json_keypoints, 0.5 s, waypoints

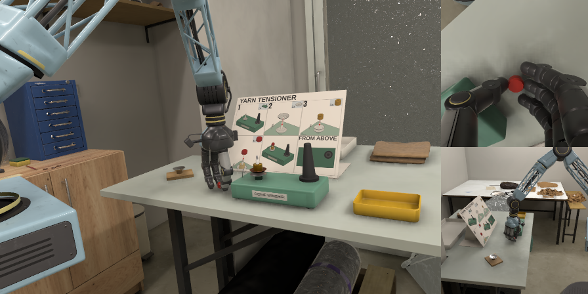R 672 128 31, 0 0 -100, 39 92 0, 23, tips 0 -22 176, 30 17 177, 0 24 179, -30 18 177. Camera 43 -577 321, 66 73 -19, 72 -68 -10
{"arm": {"points": [672.6, 127.4, 151.1, 664.1, 108.2, 31.0, 680.9, 147.4, 31.1], "thumb": [0.0, -21.7, 176.0], "index": [30.3, 17.3, 177.4], "middle": [0.0, 24.2, 178.9], "ring": [-30.3, 17.5, 177.2]}}

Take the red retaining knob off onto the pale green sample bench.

{"arm": {"points": [672.6, 127.4, 144.0, 667.6, 115.1, 23.9, 678.5, 140.7, 24.1], "thumb": [0.0, -19.3, 175.1], "index": [30.3, 17.1, 177.5], "middle": [0.0, 18.2, 177.4], "ring": [-30.3, 18.5, 177.2]}}
